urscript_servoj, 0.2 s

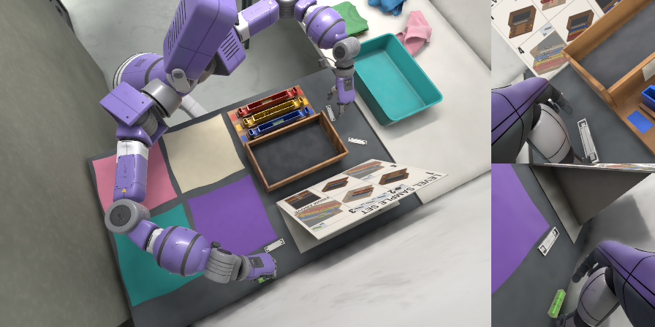R joints 132 55 -86 73 98 -51 -55, 715 -324 45, 43 -25 -87, 50 87 0, 35, tips 15 13 124, 15 81 125, 7 44 74, -10 40 66. L joints -16 110 57 92 114 -54 -21, 583 343 47, 1 -1 -100, -82 57 -1, 49, tips 15 -4 123, 15 -92 125, 6 -43 75, -10 -40 66. Torso joints 209. Base. Camera 599 -319 933, -16 27 -95, 80 60 4
servoj([2.3111, 0.9630, -1.5031, 1.2731, 1.7112, -0.8928, -0.9645]) # right
rq_move(163) # right
set_thumb([0.015, 0.013, 0.124]) # right
set_index([0.015, 0.081, 0.125]) # right
set_middle([0.007, 0.044, 0.074]) # right
set_ring([-0.010, 0.040, 0.066]) # right
servoj([-0.2739, 1.9163, 0.9910, 1.5970, 1.9896, -0.9489, -0.3702]) # left
rq_move(126) # left
set_thumb([0.015, -0.004, 0.123]) # left
set_index([0.015, -0.092, 0.125]) # left
set_middle([0.006, -0.043, 0.075]) # left
set_ring([-0.010, -0.040, 0.066]) # left
set_torso([0.209])
set_base([0.000, 0.000, 0.0000])

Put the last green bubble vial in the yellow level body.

servoj([2.2927, 0.9544, -1.4992, 1.2516, 1.7162, -0.8800, -0.9847]) # right
rq_move(162) # right
set_ring([-0.010, 0.040, 0.067]) # right
servoj([-0.2167, 1.8957, 0.9384, 1.6765, 1.8373, -0.9094, -0.1075]) # left
rq_move(162) # left
set_thumb([0.015, -0.014, 0.109]) # left
set_index([0.016, -0.080, 0.110]) # left
